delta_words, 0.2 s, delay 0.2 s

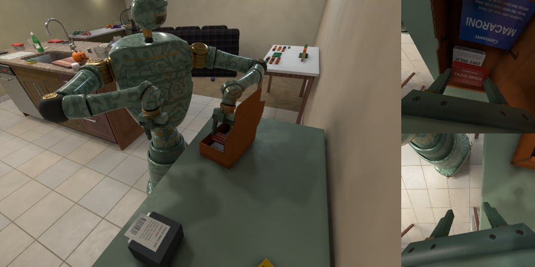R -209 500 643, 0 100 0, 97 0 -24, 69. L 69 541 691, -22 94 -27, 78 0 -63, 73. Base. Camera 638, -3 60 80, 100 5 0

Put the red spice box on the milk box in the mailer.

R right 0 L right 1 down 51 near 1 tipaway 0 close 4 B500500500
